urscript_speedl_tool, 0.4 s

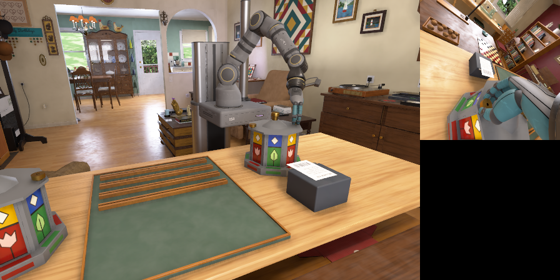R 306 219 864, 0 100 1, -32 1 -95, 16, tips 14 25 104, 20 54 105, 5 55 105. Base. Camera 381, -1 32 95, 100 2 0

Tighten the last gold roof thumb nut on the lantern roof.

speedl(in_tool([-0.001, -0.002, 0.001, -0.02, 0.00, 2.04]), a=5)
rq_move(250)
set_thumb([0.000, 0.000, 0.000])
set_index([0.000, 0.000, 0.000])
set_middle([0.000, 0.000, 0.000])
set_base([0.000, 0.000, 0.000])
